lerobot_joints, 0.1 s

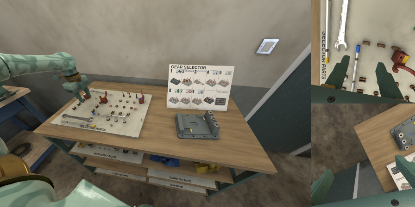R joints 141 32 -119 44 -128 156 123, 515 -368 481, 0 0 -100, 0 100 0, 110. L joints -42 110 26 72 136 -86 -65, 436 598 144, 1 0 -100, 99 15 1, 48. Torso joints 363. Base. Camera 134 30 528, 70 27 -66, 36 -93 0
{"right_j1.pos": 141.3, "right_j2.pos": 31.7, "right_j3.pos": -118.5, "right_j4.pos": 44.3, "right_j5.pos": -128.3, "right_j6.pos": 155.7, "right_j7.pos": 122.6, "right_grip.pos": 100, "left_j1.pos": -41.8, "left_j2.pos": 110.5, "left_j3.pos": 26.3, "left_j4.pos": 71.9, "left_j5.pos": 136.2, "left_j6.pos": -86.1, "left_j7.pos": -65.0, "left_grip.pos": 43, "t1.pos": 363.4, "forward.pos": 0.0, "left.pos": 0.0, "turn_left.pos": 0.0}

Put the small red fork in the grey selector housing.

{"right_j1.pos": 141.3, "right_j2.pos": 31.7, "right_j3.pos": -118.5, "right_j4.pos": 44.3, "right_j5.pos": -128.3, "right_j6.pos": 155.7, "right_j7.pos": 122.6, "right_grip.pos": 100, "left_j1.pos": -41.8, "left_j2.pos": 110.5, "left_j3.pos": 26.2, "left_j4.pos": 71.9, "left_j5.pos": 136.2, "left_j6.pos": -86.2, "left_j7.pos": -65.0, "left_grip.pos": 43, "t1.pos": 363.4, "forward.pos": 21.0, "left.pos": 19.6, "turn_left.pos": -1.6}
